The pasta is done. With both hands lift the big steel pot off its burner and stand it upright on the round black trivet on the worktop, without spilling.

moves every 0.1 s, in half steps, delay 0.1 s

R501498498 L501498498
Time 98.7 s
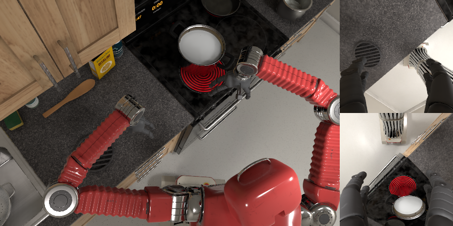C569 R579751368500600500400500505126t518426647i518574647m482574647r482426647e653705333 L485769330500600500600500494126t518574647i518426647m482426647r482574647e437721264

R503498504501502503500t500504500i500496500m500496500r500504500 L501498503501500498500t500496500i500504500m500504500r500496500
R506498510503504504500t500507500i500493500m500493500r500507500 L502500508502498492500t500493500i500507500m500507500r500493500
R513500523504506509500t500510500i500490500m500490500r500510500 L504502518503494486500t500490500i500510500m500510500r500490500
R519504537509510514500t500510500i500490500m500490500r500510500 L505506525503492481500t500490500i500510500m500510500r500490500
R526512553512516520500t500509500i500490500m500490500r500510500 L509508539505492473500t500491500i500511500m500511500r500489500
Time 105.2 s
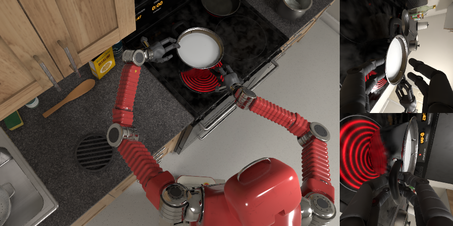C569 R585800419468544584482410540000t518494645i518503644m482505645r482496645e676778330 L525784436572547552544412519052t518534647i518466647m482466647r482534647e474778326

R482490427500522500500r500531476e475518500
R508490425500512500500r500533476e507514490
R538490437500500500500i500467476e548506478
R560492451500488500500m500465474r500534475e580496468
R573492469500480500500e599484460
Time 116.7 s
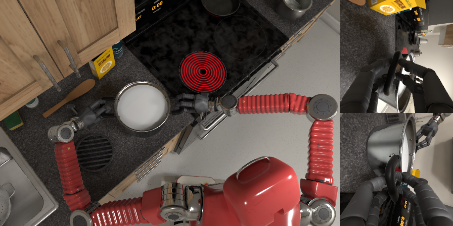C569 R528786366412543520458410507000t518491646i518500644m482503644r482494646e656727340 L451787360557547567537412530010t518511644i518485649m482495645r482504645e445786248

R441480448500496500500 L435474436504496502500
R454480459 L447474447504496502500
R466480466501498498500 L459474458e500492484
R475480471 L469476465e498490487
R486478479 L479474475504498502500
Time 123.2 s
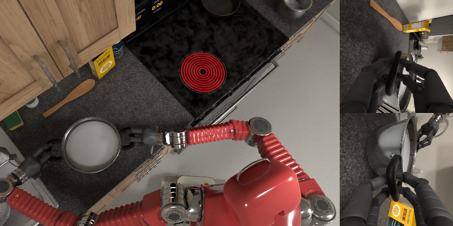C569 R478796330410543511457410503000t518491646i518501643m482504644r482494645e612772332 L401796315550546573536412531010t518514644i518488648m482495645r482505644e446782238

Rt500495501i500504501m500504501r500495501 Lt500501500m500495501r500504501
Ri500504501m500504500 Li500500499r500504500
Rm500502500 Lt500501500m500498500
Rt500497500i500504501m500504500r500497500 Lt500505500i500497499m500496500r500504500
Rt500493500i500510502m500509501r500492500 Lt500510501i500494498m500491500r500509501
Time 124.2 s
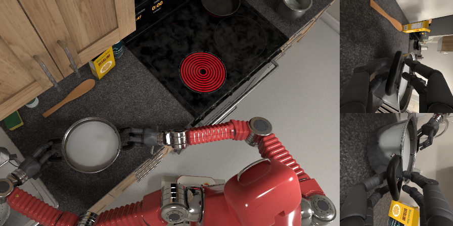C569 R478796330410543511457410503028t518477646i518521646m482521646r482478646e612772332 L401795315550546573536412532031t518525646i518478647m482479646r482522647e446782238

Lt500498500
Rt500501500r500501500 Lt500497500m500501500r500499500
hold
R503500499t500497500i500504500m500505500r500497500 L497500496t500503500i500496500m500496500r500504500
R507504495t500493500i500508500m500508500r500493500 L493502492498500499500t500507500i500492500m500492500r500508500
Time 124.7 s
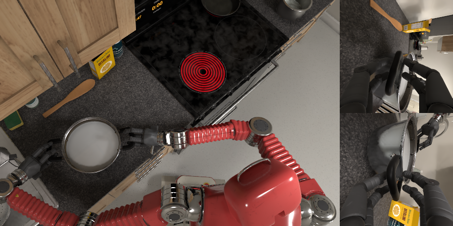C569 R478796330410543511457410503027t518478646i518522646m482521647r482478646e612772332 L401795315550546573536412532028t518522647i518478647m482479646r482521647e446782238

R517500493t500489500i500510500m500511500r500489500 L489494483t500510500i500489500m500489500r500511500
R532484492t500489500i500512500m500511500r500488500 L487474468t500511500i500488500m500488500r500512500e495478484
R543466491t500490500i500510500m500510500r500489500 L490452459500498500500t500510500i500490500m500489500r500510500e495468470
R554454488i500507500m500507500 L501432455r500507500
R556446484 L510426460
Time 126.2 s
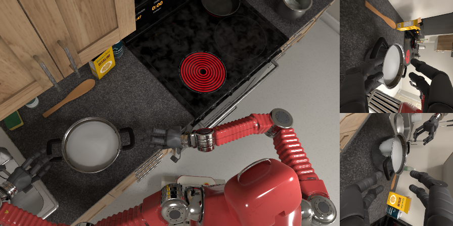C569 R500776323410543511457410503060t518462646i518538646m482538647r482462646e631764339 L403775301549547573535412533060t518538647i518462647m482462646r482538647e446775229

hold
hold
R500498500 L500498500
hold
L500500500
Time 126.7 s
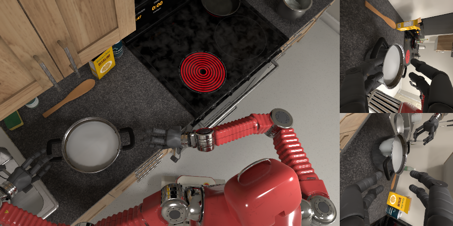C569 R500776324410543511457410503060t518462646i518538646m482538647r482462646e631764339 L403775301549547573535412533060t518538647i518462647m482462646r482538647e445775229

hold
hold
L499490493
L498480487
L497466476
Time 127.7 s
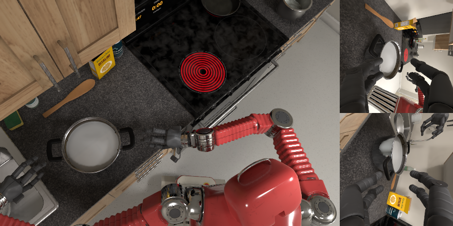C569 R500776324410543511457410503060t518462646i518538646m482538647r482462646e631764339 L401763291549547573535412533060t518538647i518462647m482462646r482538647e444769228

L498488490
R500498500
hold
hold
hold
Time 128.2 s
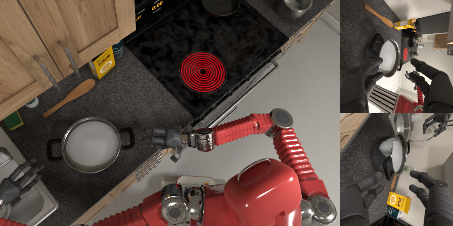C569 R500776324410543511457410503060t518462646i518538646m482538647r482462646e631764339 L401761289549547573535412533060t518538647i518462647m482462646r482538647e444767228

hold
hold
hold
hold
hold
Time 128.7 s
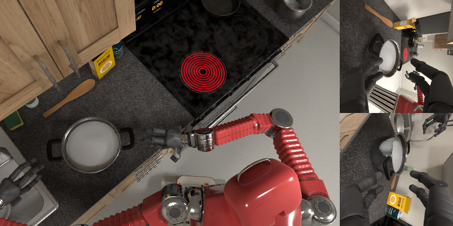C569 R500776324410543511457410503060t518462646i518538646m482538647r482462646e631764339 L401761289550547573535412533060t518538647i518462647m482462646r482538647e444767228

done
